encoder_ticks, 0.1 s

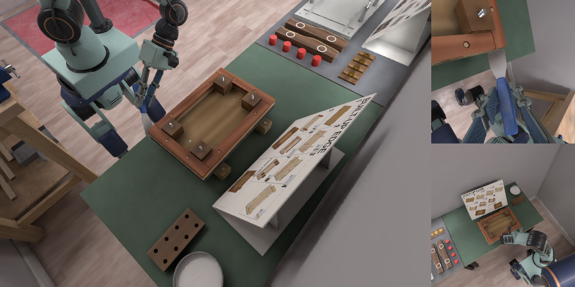R joints -49 22 -13 135 -34 57 63, 293 14 115, -2 -68 -73, 0 -73 68, 25. Torso joints 389. Base. Camera 821 -193 706, -35 34 -87, 76 65 -5
1485,2299,1897,3580,1665,2702,2765,25,389,0,0,2048

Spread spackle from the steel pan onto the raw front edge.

1468,2304,1909,3568,1673,2710,2783,0,389,0,0,2048
